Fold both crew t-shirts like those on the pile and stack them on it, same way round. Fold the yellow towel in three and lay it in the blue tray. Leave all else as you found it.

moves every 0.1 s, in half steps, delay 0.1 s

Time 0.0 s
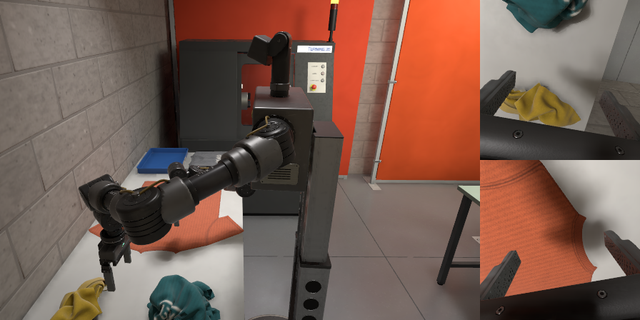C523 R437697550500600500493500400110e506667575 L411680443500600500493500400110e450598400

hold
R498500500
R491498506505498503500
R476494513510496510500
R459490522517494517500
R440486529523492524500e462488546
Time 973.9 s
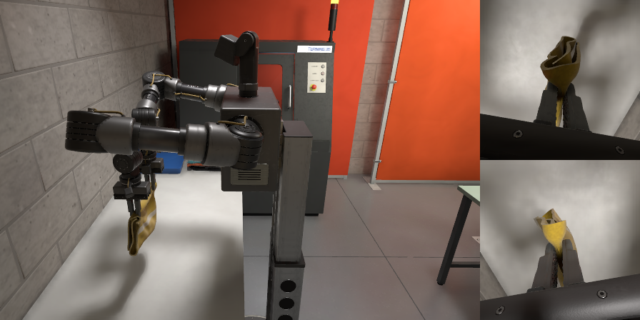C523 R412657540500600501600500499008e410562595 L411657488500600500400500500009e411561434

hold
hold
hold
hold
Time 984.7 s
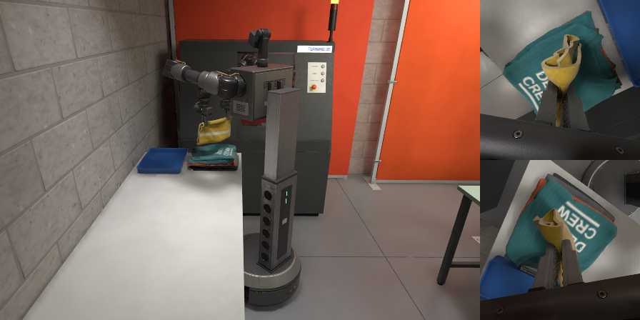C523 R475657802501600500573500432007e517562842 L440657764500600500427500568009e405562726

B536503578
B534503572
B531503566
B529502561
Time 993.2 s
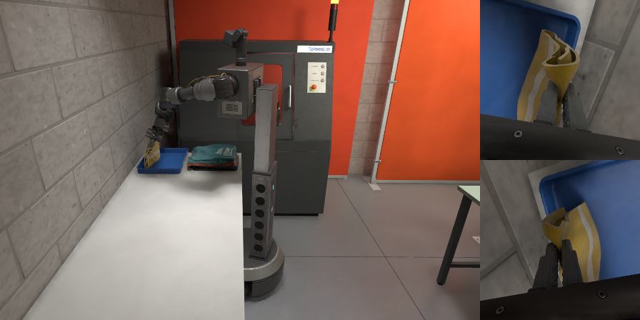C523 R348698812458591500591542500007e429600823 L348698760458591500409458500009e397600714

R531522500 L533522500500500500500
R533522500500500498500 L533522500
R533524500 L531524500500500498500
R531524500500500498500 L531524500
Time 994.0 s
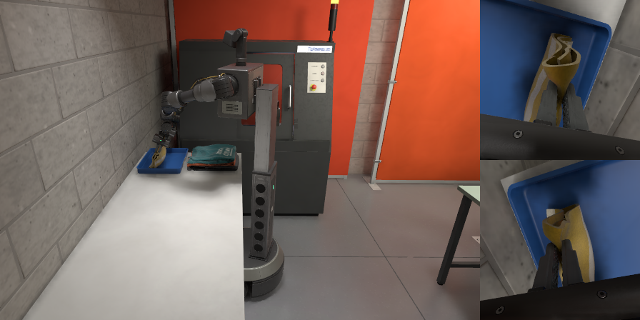C523 R360707812460592500592540500007e433604830 L360707760460592500408460501009e399606713

R526530499501500496500 L524528500501500496500
R525530501 L524528500
R524528500499500496500 L526530499499498496500
R527530501 L526530499
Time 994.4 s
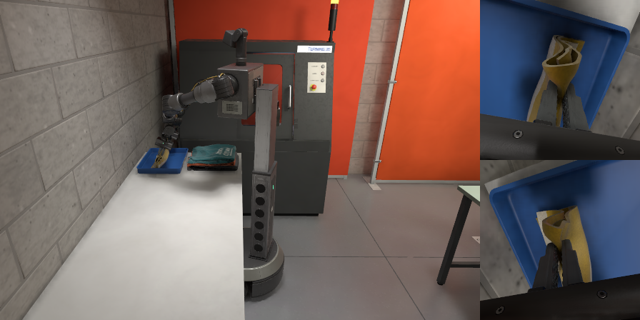C523 R364713812462593501593538500007e434607830 L364713760462593500407462501009e400610712

R526528499499498496500 L526530499499500496500
R524530500501498496500 L524528500
R520528500 L522528498501500496500
R520528500501500496500e510526500 L520526498
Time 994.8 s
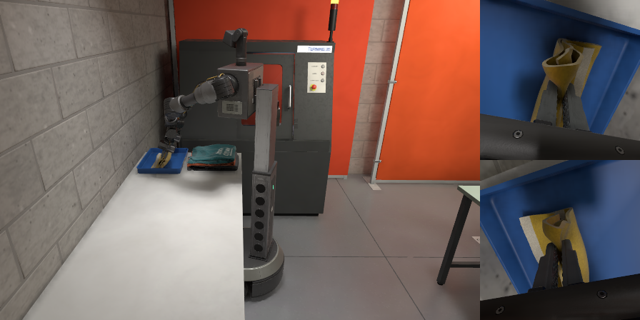C523 R369718812465594500594535500007e435610831 L369718760464593499407464501009e403614713

R516520501e513524506 L514522499
R513516502 L512516500500500498500
R506508501 L508510500
hold
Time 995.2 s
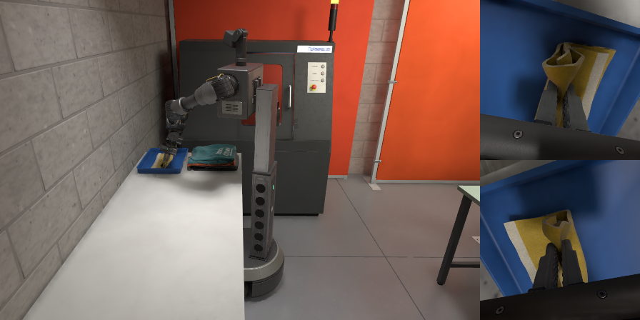C523 R372723812466594500594534500007e438615831 L372723760466594500406466501009e405618714

hold
hold
hold
R502500502 L502500500500500498500
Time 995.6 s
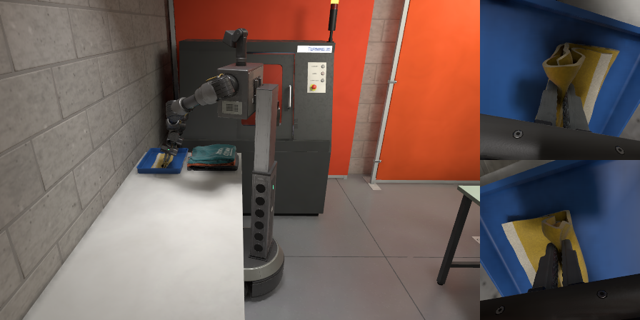C523 R373723812466594500594534500007e438615831 L373723760466594500406466501009e405618714

R504504501500500498500 L504502499
R506508501 L506506499
R508510500 L508508499502498498500
R508510500500500498500 L508510499
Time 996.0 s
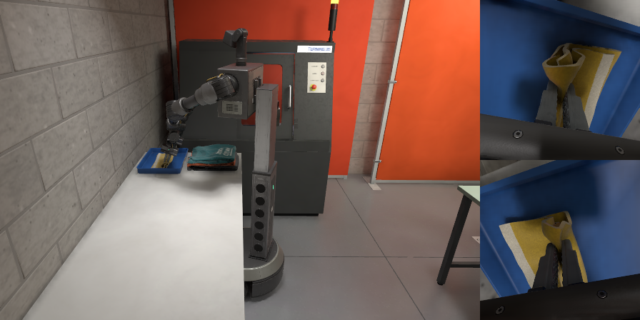C523 R374724812467594500594533500007e438615831 L373724760467594500406467501009e405618714

R508510500 L508510500501500496500
R508510500 L510510500
R510510500502500498500 L510510500
R510510500 L510510500500498498500
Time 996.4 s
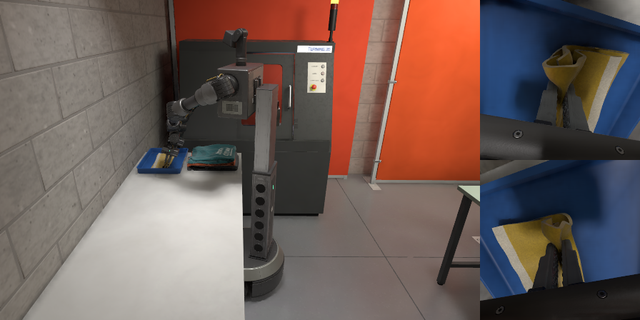C523 R375726812468595500595532500007e438617831 L375726760468595500405468500009e406620714

R508510500 L508510500
R508510500500500498500 L508508499
R506508501 L508508499501500496500
R504504499
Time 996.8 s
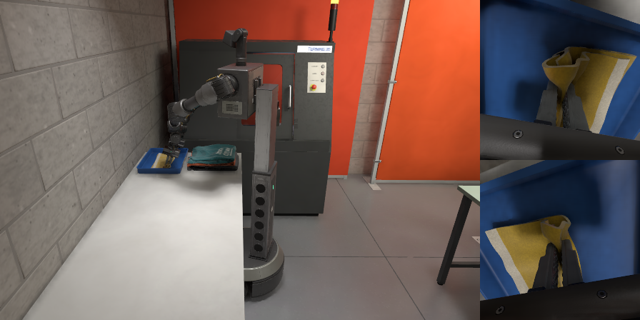C523 R377728812469595500595531499007e439618831 L377728760469595500405469500009e407621714

L500502500500500498500
L500500500
hold
hold
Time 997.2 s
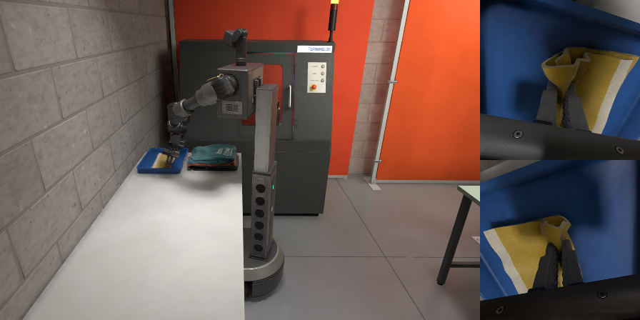C523 R377728812469595500595531499007e439618831 L377728760470595500405470500009e407622714

hold
R502500500 L502500498
R506500501501500496500 L506500499501500496500
R510500500501500494500 L510500500501500494500
R514500499500498492500 L514502499500500492500
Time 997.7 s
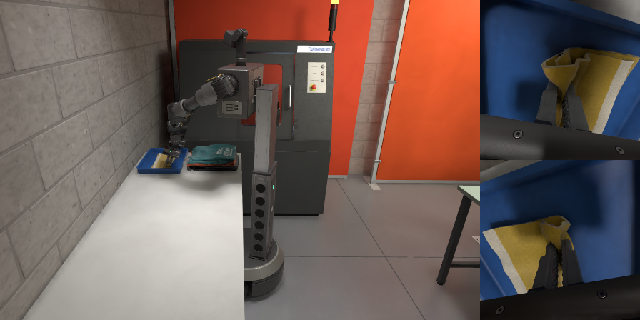C523 R378728812471596500596529499007e439618830 L378728760471596500404471500009e407621714

R516502499500498492500 L516502499499500492500
R513502502 L514502499499500494500
R506502501499500496500
hold
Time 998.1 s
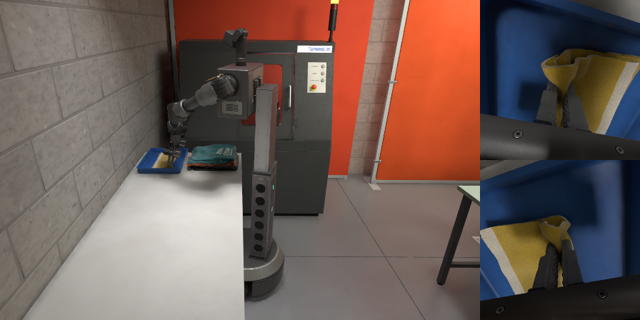C523 R380729812474596500596526500007e439618830 L380729760474597500403474500009e407622714

hold
L500500498
hold
hold
L500500498
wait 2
R500500500500500500529 L502500498500500498527
L502500498500500500500
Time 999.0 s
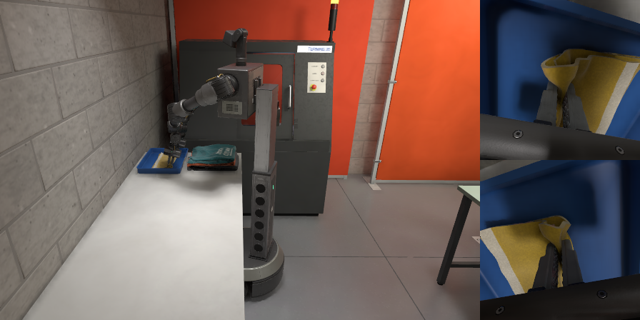C523 R380729812474597500597526500007e439618830 L380729760474597500403474500009e407622714

hold
L500500500
hold
hold
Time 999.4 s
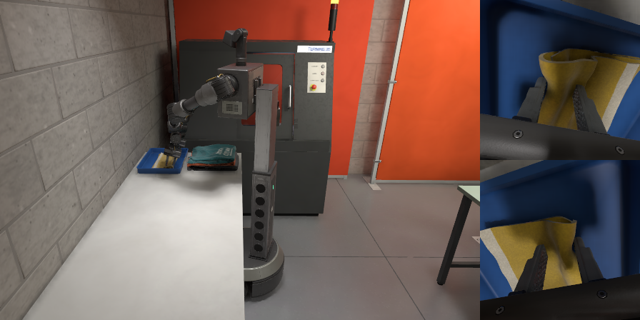C523 R380729812474597500597526500036e439618830 L380729760474597500403474500036e407622713

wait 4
R502500500 L502500500500500498500
R508500500501500496500 L506500501501500494500
R512500500500500490500 L513500502500500490500
R514500499500500488500 L514500501500500490500
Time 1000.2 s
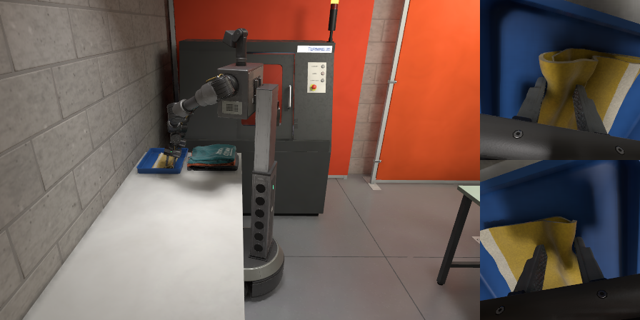C523 R381729812476597500597524500036e439618830 L381729760476597500403476500036e407622714

R516500499500500488500 L516500501500500488500
R518500499502500487500 L516500501500500488500
R518500499502500487500 L516500501500500488500
R516500499500500488500 L516500501500500488500
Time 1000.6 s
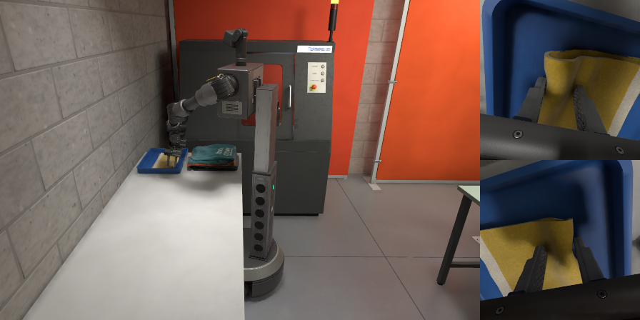C523 R384729812484599500599516500036e438617828 L384729760484599500401484500036e407621714

R516500499500500488500 L516500499500500488500
R514500499500500490500 L514500501500500490500
hold
hold
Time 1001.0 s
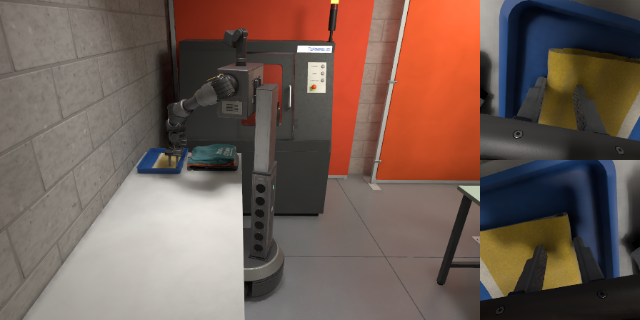C523 R387729812491600500600509500036e437617826 L386729760491600500400491500036e408622714

hold
R504484501499500496500 L504486497501500496500
R506468501501500494500 L507470497501500494500
R506446501500500492500 L506448497500500492500e467460486
R504434497500500492500 L504436501500500492500
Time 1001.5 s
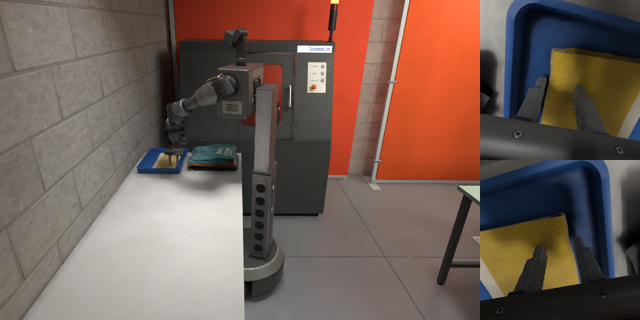C523 R387726812493600500600507500036e436615827 L387726760493600500400493500036e406620713

R498422500499500492500 L496422499500500492500
R492416501499500492500 L494416499500500492500
R490412500 L487412498
R487412496501500496500e486434511 L488412500499500496500
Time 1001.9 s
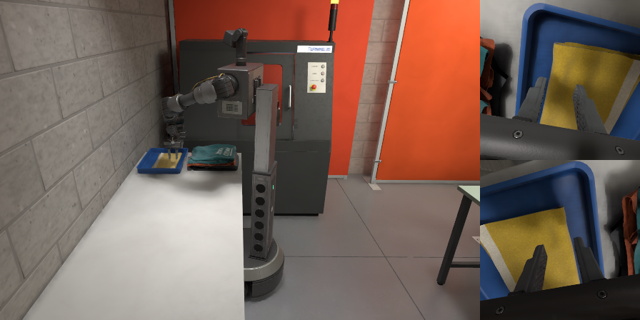C523 R387713812498600500600502500036e434606831 L387713760498600501400498500036e399610709

R490412500 L490412500
R492412500 L492412501
R496416501 L494416499
R498424500 L496422501e484444491
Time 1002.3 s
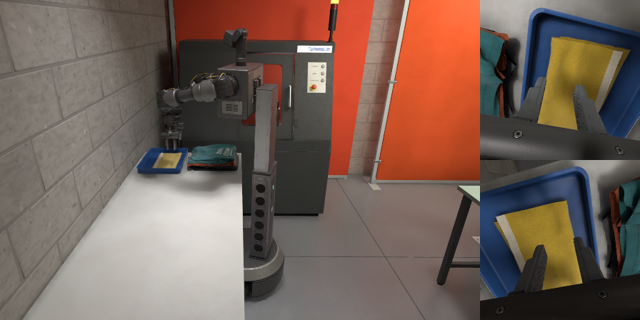C523 R385696812499600501600501500036e432593834 L385696760500600500400500500036e394600706

R498438500 L498438500
R498452500 L498454498
R498472498 L500474498
hold
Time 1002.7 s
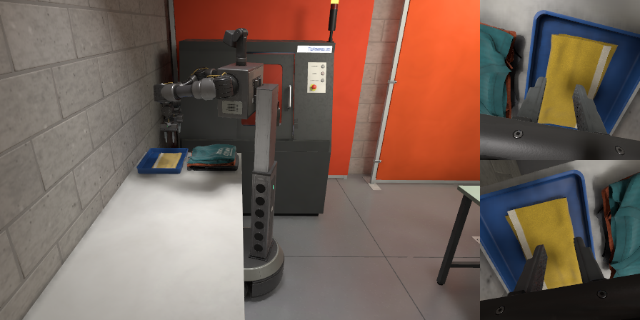C523 R385683812500600501600500500036e432585837 L384683760500600500400500500036e391591704

hold
hold
hold
hold
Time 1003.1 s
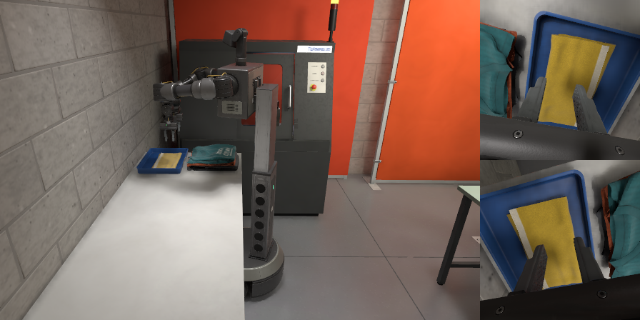C523 R384682812500600500600500500036e432584837 L384682760500600500400500500036e391590704

hold
L500500502
hold
hold
hold
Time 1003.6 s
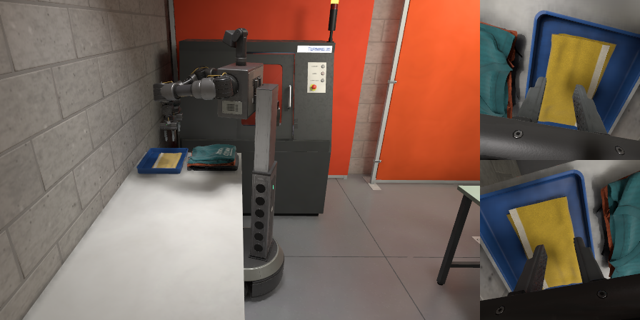C523 R384682812500600500600500500036e432584837 L384682760500600500400500500036e391590705

R514492501500500500540 L514492497500500500540e497486496
R531484500500500500540 L530482496500500500540e495474495
R549470501500500500540 L550470495500500500540e493462495
R564464502500500500540 L564462494500500500540e494456499
R576456502498500498540 L576456492500500500540e495456497
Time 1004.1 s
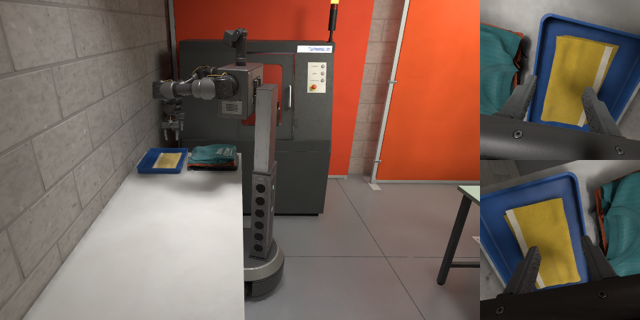C523 R390678812500600501600500500067e436581844 L390679760500600500400500500075e390584704

R582454501498500498535 L582454491500500498528e498452502
R584454501 L584452490e501446508
R582454501 L581454489e504452511
R582452501e534458538 L581452489e509442517
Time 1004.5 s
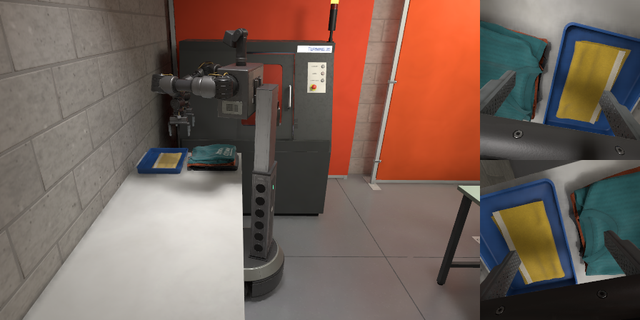C523 R406670812500600500600500500110e443575855 L405670758500600500400500500110e390575705

R582454501e532444531 L584454490e513446524
R580456501e529448527 L580454491e517452525
R573460500e529460523 L573458490
R561466499 L558466493
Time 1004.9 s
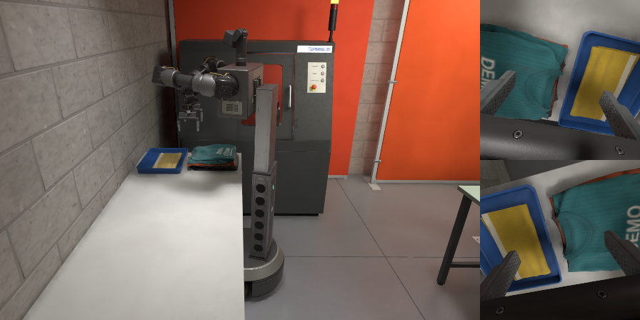C523 R419662812500600500600500500110e448568859 L419662756500600500400500500110e392567708

R545476500 L542476494e514470518
R522486500 L524486498
R508496500
hold
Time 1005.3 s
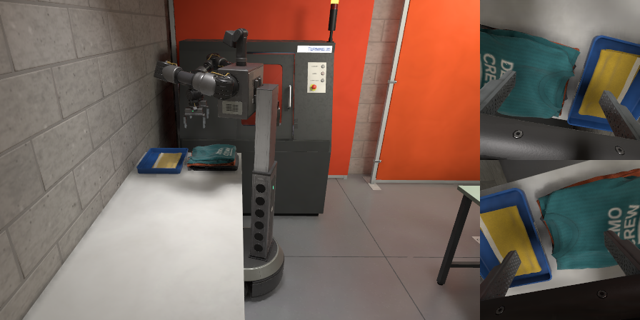C523 R428657813500600500600500500110e452564863 L428657755500600500400500500110e394562711

hold
hold
hold
hold
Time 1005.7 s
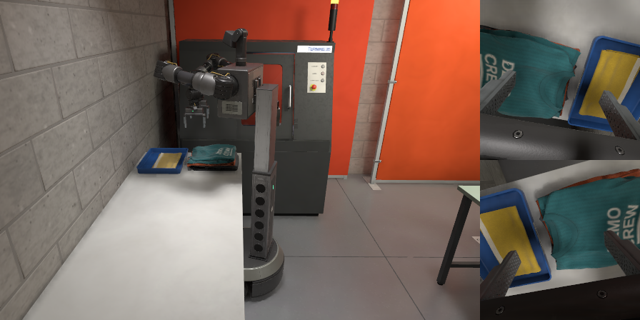C523 R428657812500600500600500500110e452564863 L428657755500600500400500500110e394562711

hold
hold
hold
hold
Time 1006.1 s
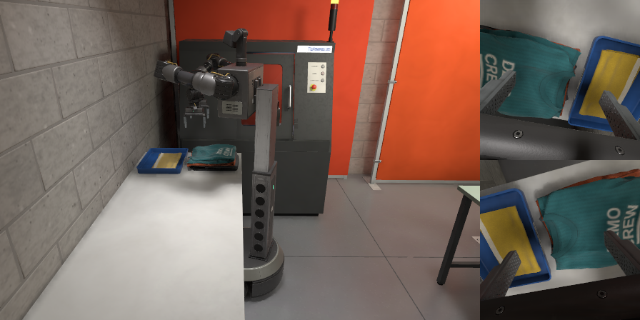C523 R428657813500600500600500500110e452564863 L428657755500600500400500500110e394562711

hold
hold
hold
hold
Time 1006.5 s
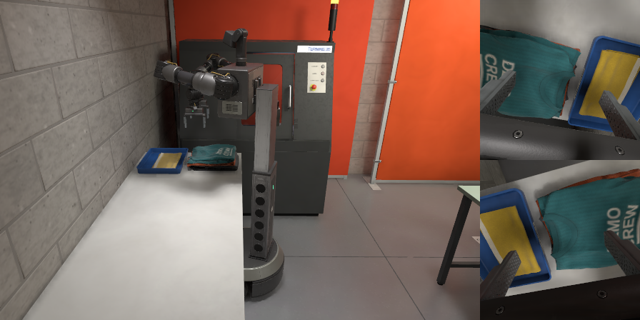C523 R428657812500600500600500500110e452564863 L428657755500600500400500500110e394562711

hold
hold
hold
hold
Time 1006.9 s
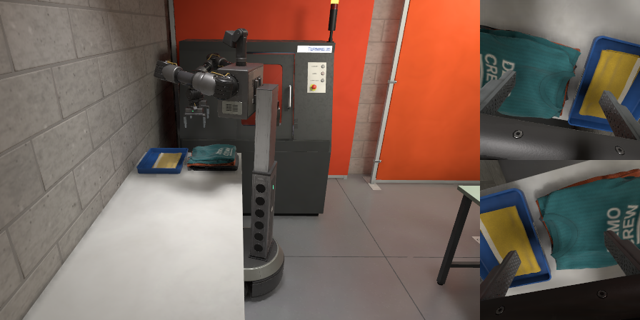C523 R428657812500600500600500500110e452564863 L428657755500600500400500500110e394562711

done
